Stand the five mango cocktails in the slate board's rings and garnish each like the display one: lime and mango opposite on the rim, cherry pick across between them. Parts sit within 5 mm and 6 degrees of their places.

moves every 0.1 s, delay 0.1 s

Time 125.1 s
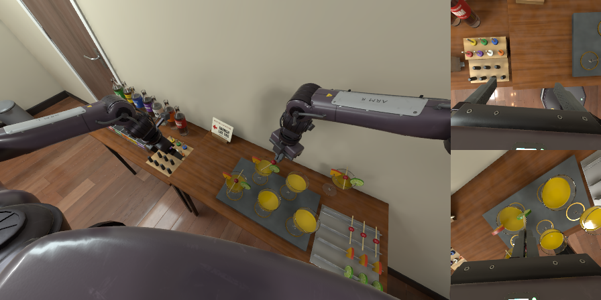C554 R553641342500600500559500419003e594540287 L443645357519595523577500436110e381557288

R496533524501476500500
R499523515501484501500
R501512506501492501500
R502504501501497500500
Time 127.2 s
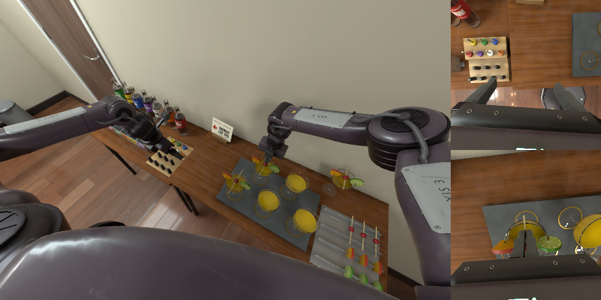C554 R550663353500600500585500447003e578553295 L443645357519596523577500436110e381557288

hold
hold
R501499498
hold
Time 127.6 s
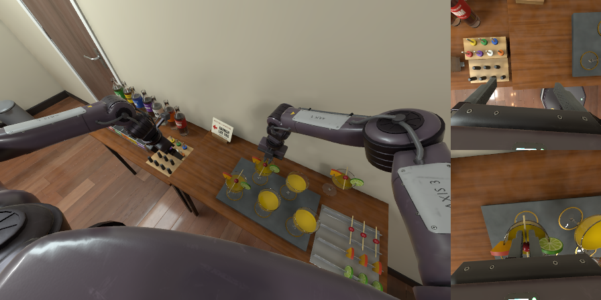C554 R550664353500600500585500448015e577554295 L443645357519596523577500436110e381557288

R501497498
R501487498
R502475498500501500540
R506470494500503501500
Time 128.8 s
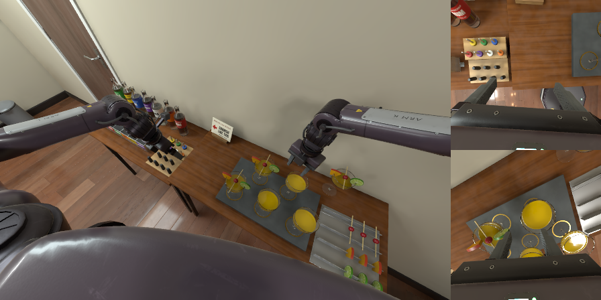C554 R573647333500600500562500422055e607541277 L442644357519595523577500436110e381557288

R530502455500516500500
R527509454499517500500e525503463
R525515454499518500500e521510464
R523519455500518500500e519519461
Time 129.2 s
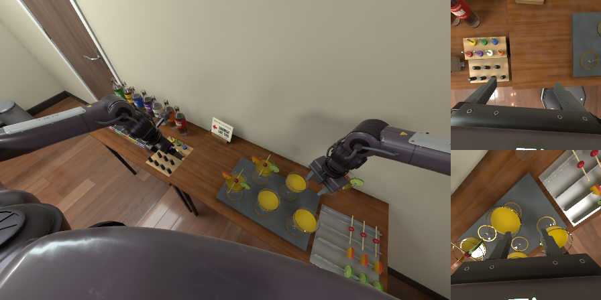C554 R587648312500600500537500407055e620542259 L442644357519596523577500436110e381557288

R521522456500517500500e516517462
R520523456500517500500
R520523457500517500500e510514459
R520524456500517500500
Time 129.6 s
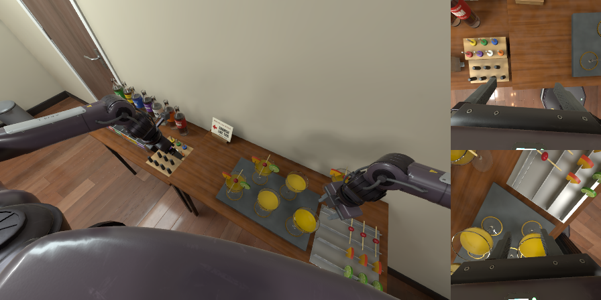C554 R596658293500600500511500401055e628548241 L442644357519596523577500436110e381557288

R520523455500517500500
R520523456500517500500
R520523456500517500500
R520523457500517500500
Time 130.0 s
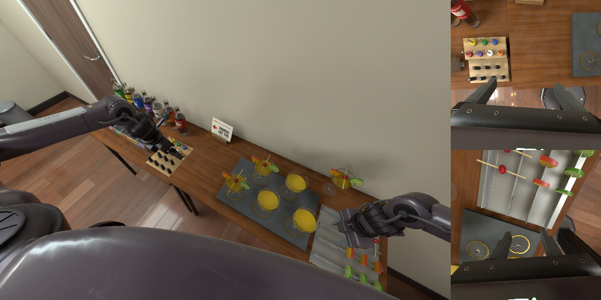C554 R604669274500600500485500401055e630552223 L442645357519596523577500436110e381557289

R520523457500517500500
R519523457500516500500
R518521459500515500500
R514516468500512500500
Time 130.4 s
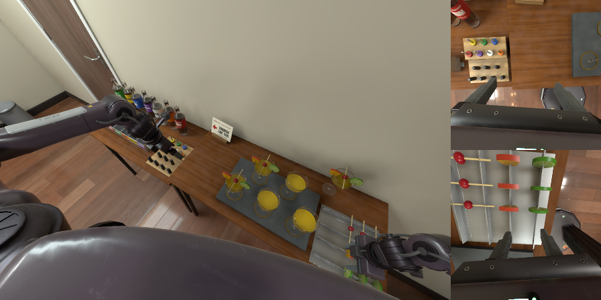C554 R613679255500600500461500408055e628552210 L442645357519596523577500436110e381557289

R510511479500508500500
R505506488500505500500
R502503493500503500500
hold
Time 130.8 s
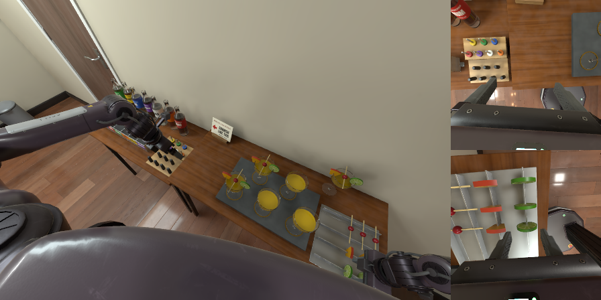C554 R617684247499600500450500413055e627551206 L442645357519596523577500436110e381557289

hold
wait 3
R498499500
hold
hold
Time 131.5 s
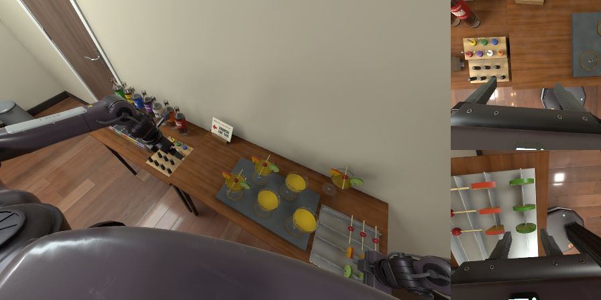C554 R617684247499600500450499414055e627551206 L442645357519596523577500436110e381557289

hold
R500505499500500499500
R500511499
R500516499
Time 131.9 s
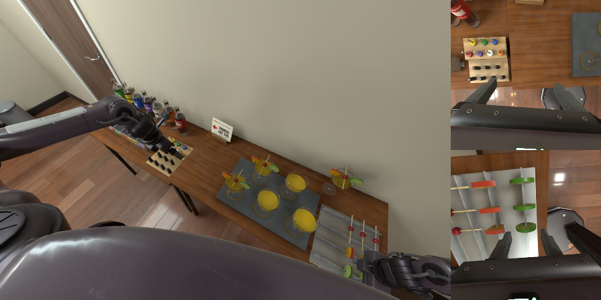C554 R616685247500600500450500413055e628552207 L442645357519596523577500436110e381557289

R500519500
R500518499e500511514
R499514499
R499508498
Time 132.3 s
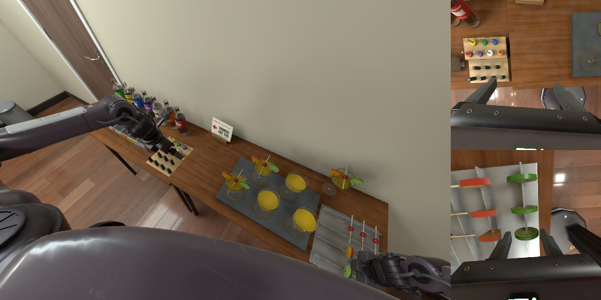C554 R617692247500600500450500413055e629556214 L442645357519596523577500436110e381557289

hold
hold
R499499499501500500497
hold
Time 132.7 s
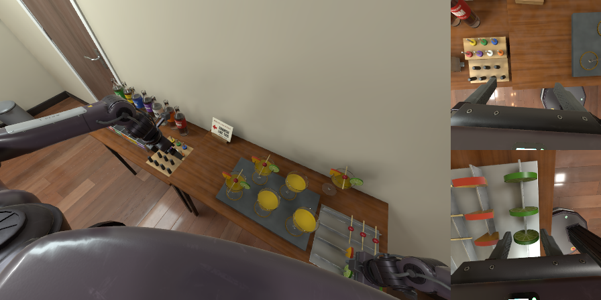C554 R616695247500600500450500413055e629557215 L442645357519596523577500436110e381557289

hold
R500499499500500500496
hold
R500499499500500500497
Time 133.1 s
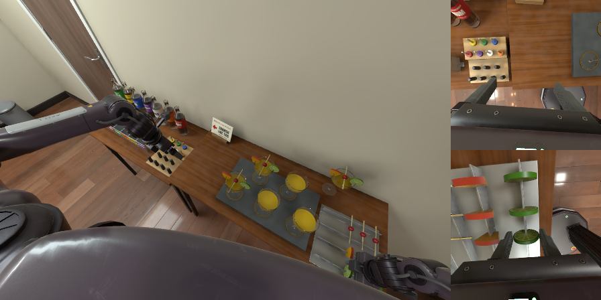C554 R616695247500600500450500413050e629557215 L442645357519596523577500436110e381557289

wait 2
R499500500500500500497
hold
R499500499500500500496
R500500499500500500509
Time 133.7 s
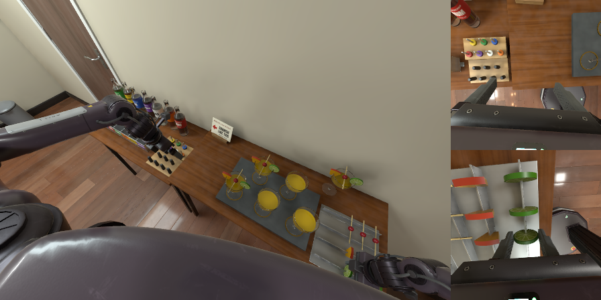C554 R616695247500600500450500414047e629557215 L442645357519596523577500436110e381557289

R500500499500500500497
R500500499500500500496
R500500499500500500509
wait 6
R500487499
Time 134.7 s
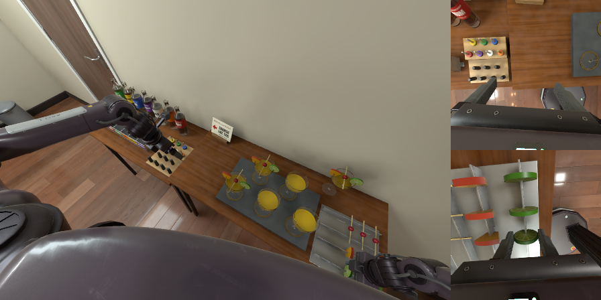C554 R617695247500600500450500414046e629557215 L442645357519596523577500436110e381557289

R498473501500499500500
R491464507500493500500
R482460514500486500500
R475461521500481499500
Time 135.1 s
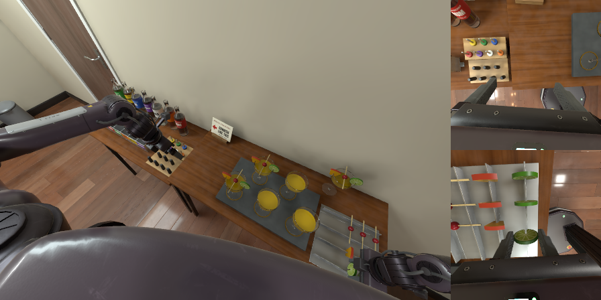C554 R614683249500600500456500410046e628552208 L442645357519596523577500436110e381557289

R470463525500477500500
R468464527500475500500
R468465527500474500500
R468467527500473500500
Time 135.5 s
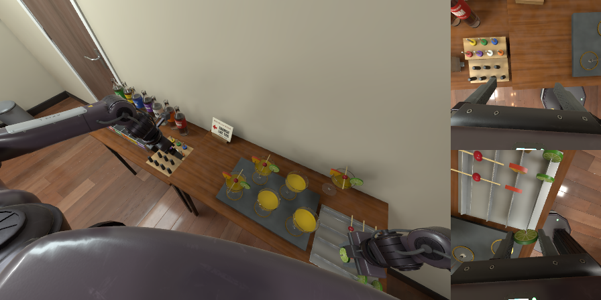C554 R601666260501600500490501401046e628550207 L443645357519596523577500436110e381557289

R466468528499473500500
R464473530499474500500
R463480532500475500500e501508552
R461489534500476500500e497508560
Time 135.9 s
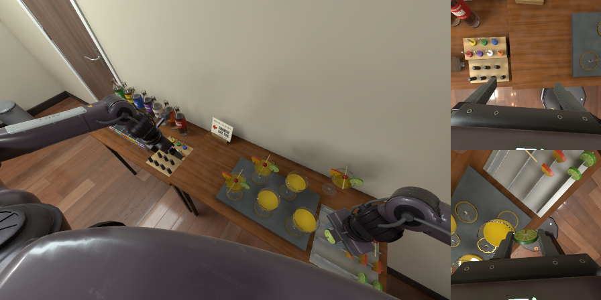C554 R587654274500600500530500405046e629553219 L442645357519596523577500436110e381557289

R459497535500476500500
R458504535500475500500
R459507534500475500500
R460508533500475500500
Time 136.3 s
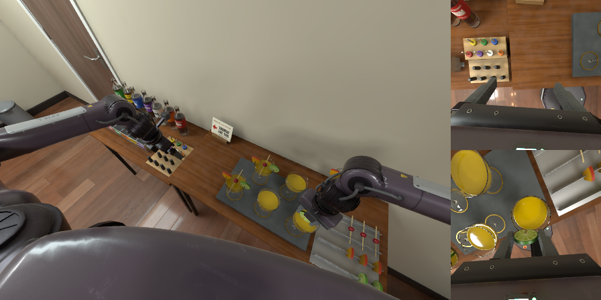C554 R569653290501600500563499423046e626558246 L442645357519596523577500436110e381557289

R463508531501476501500
R473506522501483501500e478503533
R484504513500490500500
R494501505500495500500
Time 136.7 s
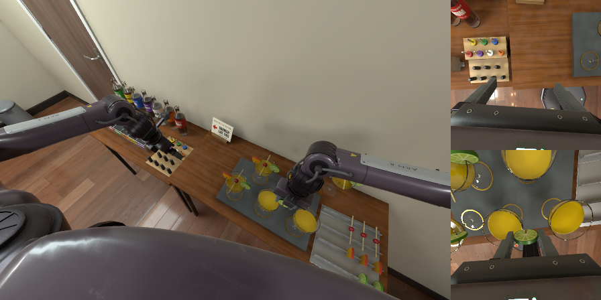C554 R556656301501600500583499445046e616561266 L443645357519596523577500436110e381557288

R499500500
hold
hold
hold
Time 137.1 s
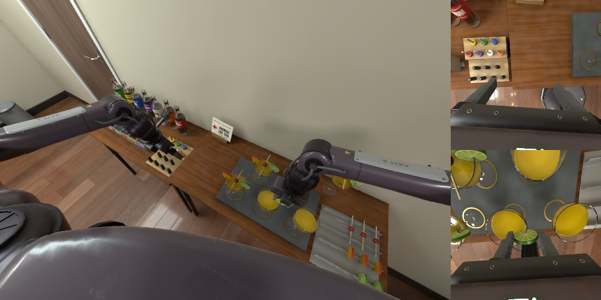C554 R554656303501600500585499447046e614561269 L442644357519596523577500436110e381557288

hold
hold
R502500498
hold
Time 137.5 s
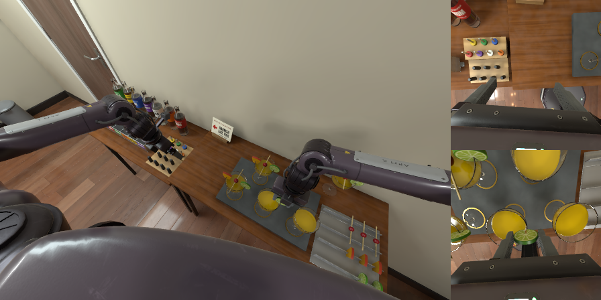C554 R554656303501600500585499447046e614561268 L443644357519596523577500436110e381557288

hold
hold
hold
R501501498501500500500
R501504498501500501500
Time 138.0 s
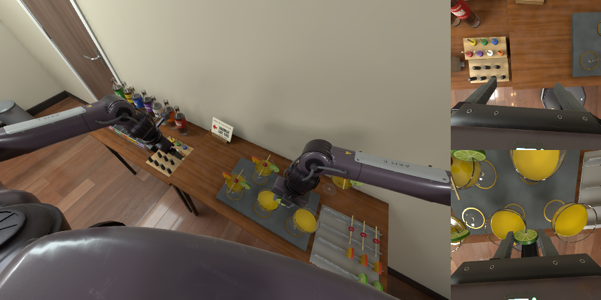C554 R555657303501600500585499447046e614561268 L442644357519596523577500436110e381557288

R501506498
R501508499
R501509499
R501510499
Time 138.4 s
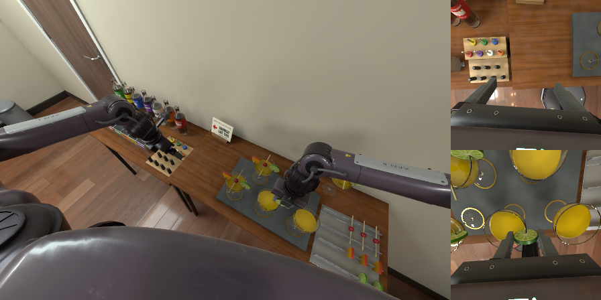C554 R555659302500600500585500447046e614563268 L442644357519596523577500436110e381557288

R501508498
R501506498500500500510
hold
R501501499
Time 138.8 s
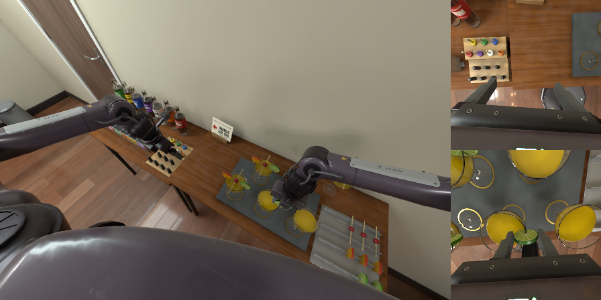C554 R555663302500600500585500447046e614564267 L443644357519596523577500436110e381557288

hold
hold
hold
R500497499
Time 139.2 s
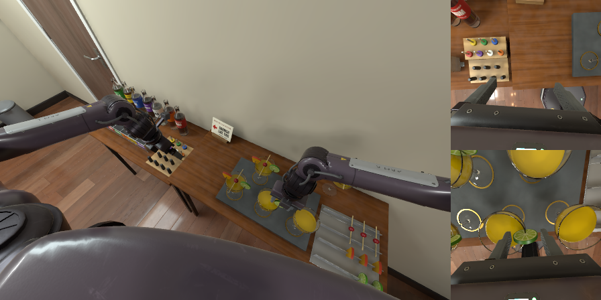C554 R555663302500600500585500447056e614565268 L443644357519596523577500436110e381557288

R500487499
R502476498500500500497
R508472498500503500500e508483495
R518475497500508500496e511476491
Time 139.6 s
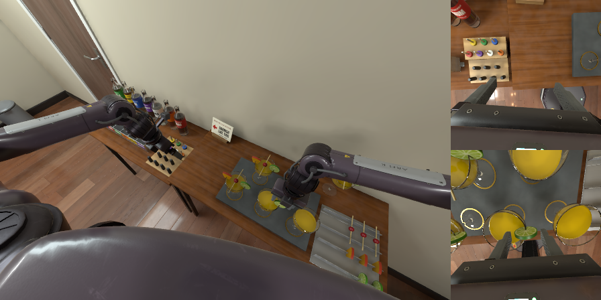C554 R555660302500600500585500447056e614562267 L442644357519596523577500436110e381557288

R533484496500515500500e517481479
R547493495500522500500e521490467
R553498491500525500500
R553499487500524500500
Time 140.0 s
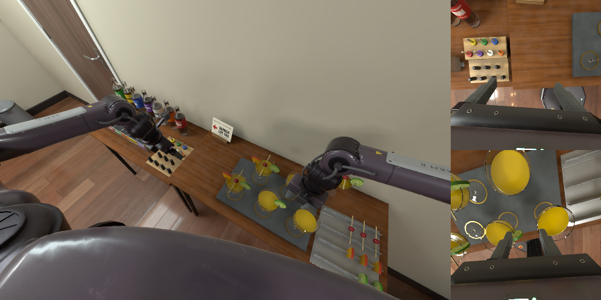C554 R566651301500600501575500434052e622555257 L443645357519595523577500436110e381557288

R547505480500522500500
R542512474500522500500
R538520471500524500500
R536525471500527500500
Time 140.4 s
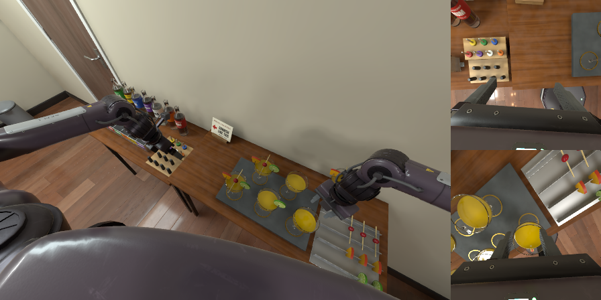C554 R589653293500600501543501410052e628554238 L442644357519596523577500436110e381557288

R534529471500527500500
R533530471500526500500
R533530471500525500500
R533530470500524500500
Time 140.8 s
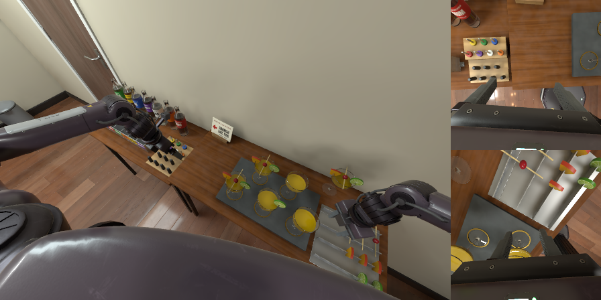C554 R604666281500600500503500400052e629555224 L442645357519596523577500436110e381557289

R532530471500524500500
R531530471500524500500
R528526474501521500500
R523520480501517500500
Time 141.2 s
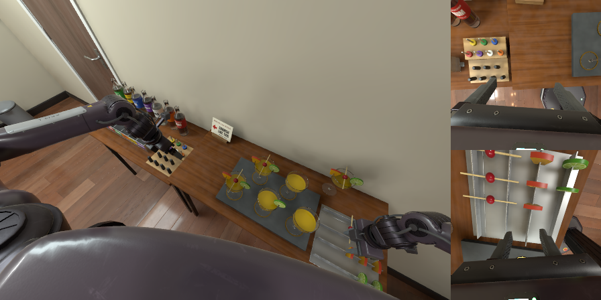C554 R618679268499600500467500406052e629555217 L442644357519596523577500436110e381557289

R514513487500511500500
R506506494500505499500
R502501497500502499500
hold
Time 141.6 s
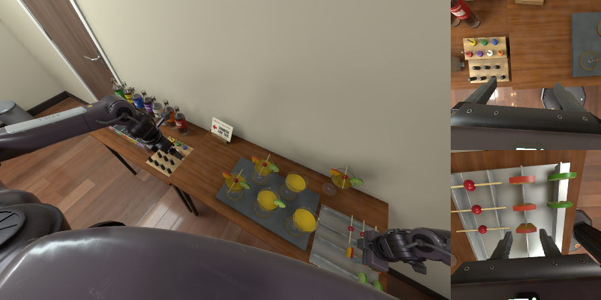C554 R625686262499600500451500413052e629556216 L442644357519596523577500436110e381557289

hold
hold
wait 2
R498499500
hold
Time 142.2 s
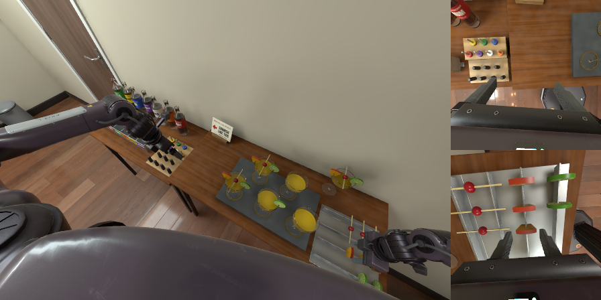C554 R625686262500600500450500414052e629556216 L442644357519596523577500436110e381557289

hold
hold
R499503500
R499507500500500501500
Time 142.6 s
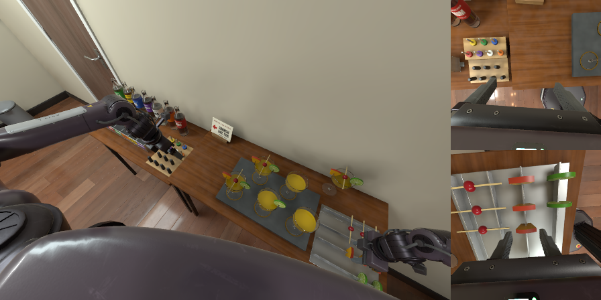C554 R625686262500600500450500413052e629556216 L442645357519596523577500436110e381557289

R499510499
R500512498
R500511498
R500509499
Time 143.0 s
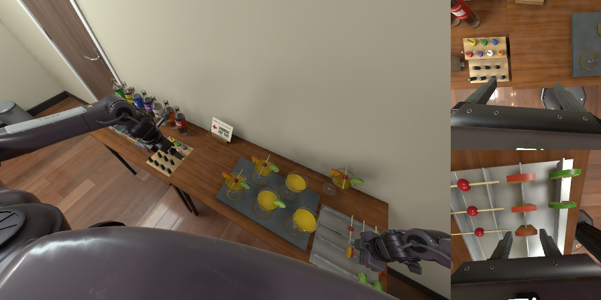C554 R625689262499600500450500413052e629558219 L442645357519596523577500436110e381557289

hold
R499501499
hold
R499499499500500500497
R500499499500500500496
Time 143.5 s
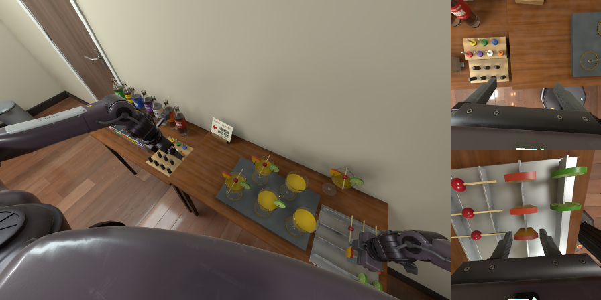C554 R625693262499600500450500414052e629560221 L442644357519596523577500436110e381557289

hold
R500499500500500500497
hold
R499500500500500500497
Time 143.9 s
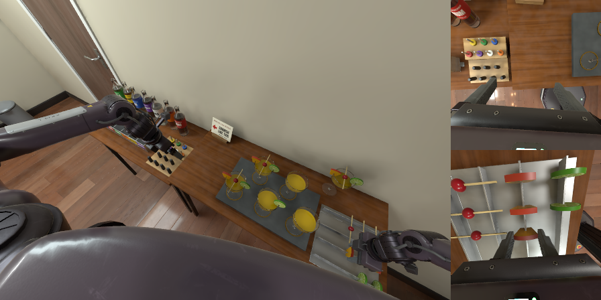C554 R625693262499600500450500414045e629560221 L442645357519596523577500436110e381557289

R499500499
hold
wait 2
R500500499500500500497
R500500499500500500496
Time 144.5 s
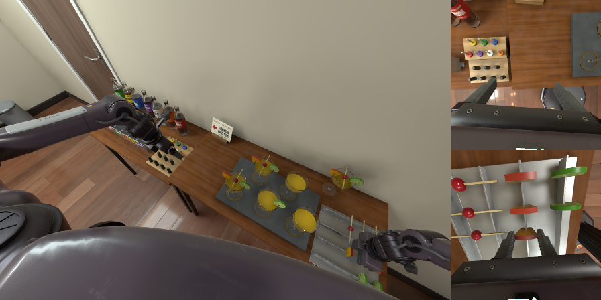C554 R625693262499600500450500414042e629560221 L442645357519596523577500436110e381557289

R500500499500500499509
R499500499500500499497
R499500499500500500496
R499500499500500500509
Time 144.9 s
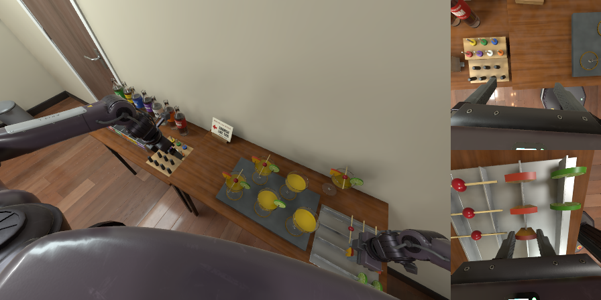C554 R625693262500600500450500414040e629560221 L442645357519596523577500436110e381557289

R500499499500500500509
hold
R500499499500500500497
hold
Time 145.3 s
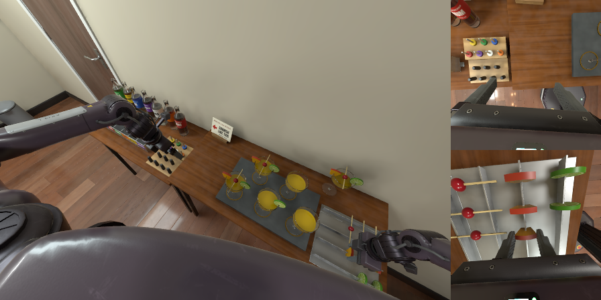C554 R625693262500600500450500414040e629560221 L442645357519596523577500436110e381557289

hold
R500486500500500500509
R498473500500499500500
R487465503501494500497
R474463507500488500496
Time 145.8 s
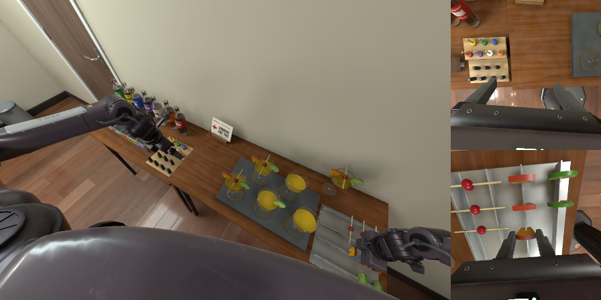C554 R625687262500600500450499413039e629557217 L442645357519596523577500436110e381557289

R465463510500484500509
R460465512500482500500
R459466513500480500497
R459466513500480500500
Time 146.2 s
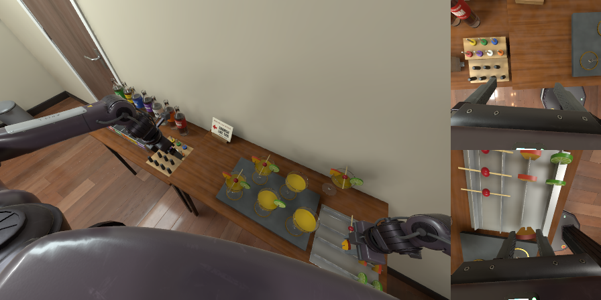C554 R609669268500600500474500403037e629553212 L442645357519596523577500436110e381557289

R459466512500481500500
R458467512500481500500e502502522
R457470513500480500497e502501532
R465477512500484500500e501502531
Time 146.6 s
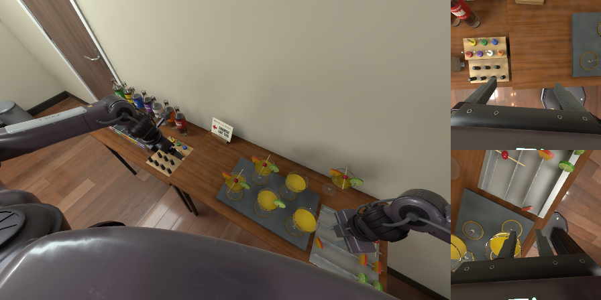C554 R591655274500600501504501400033e629553217 L442645357519596523577500436110e381557289

R483489505499492500497
hold
R501500499500500501497
hold
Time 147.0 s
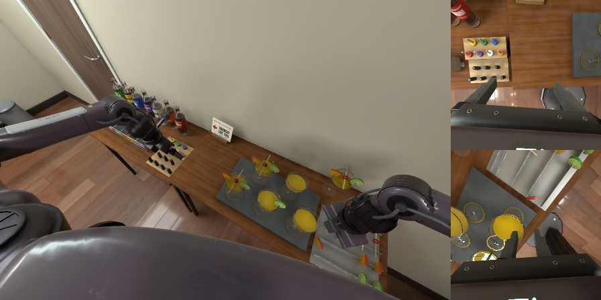C554 R584650276500600500515500401027e630554225 L443645357519596523577500436110e381557288

R500500498500500500497
hold
R500500500500500500497
R500499500
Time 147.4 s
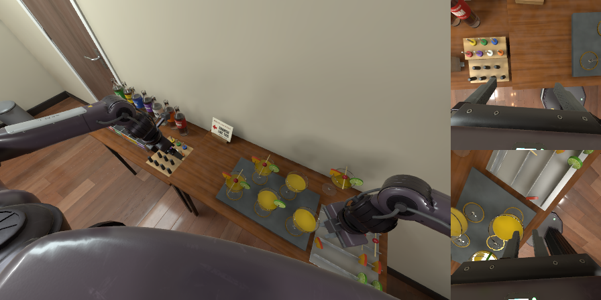C554 R584651276500600500515500401024e629554225 L442645357519596523577500436110e381557289

R500499499500500500497
hold
R500500499500500500497
hold
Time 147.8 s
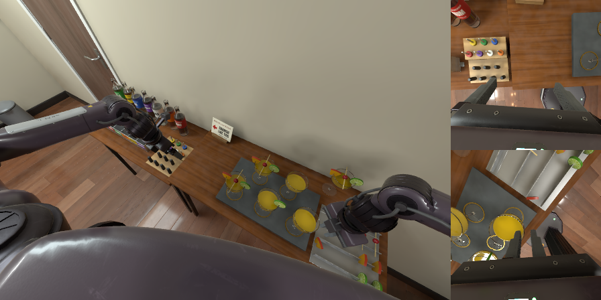C554 R584651276500600500515500401015e630554225 L442645357519596523577500436110e381557289

R500499499500500500497
hold
R500499499500500500497
R500500498
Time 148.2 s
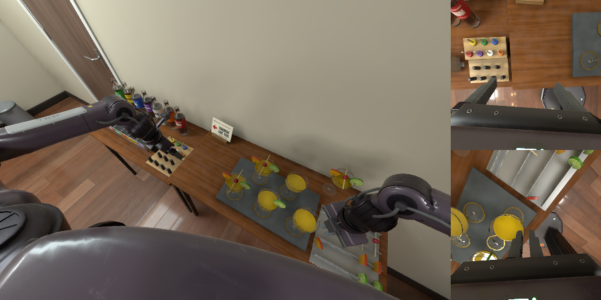C554 R584650276500600499515499401007e630554225 L442645357519596523577500436110e381557289

R500500498500500500497
hold
R503499498500500501540
R512498496500501503540
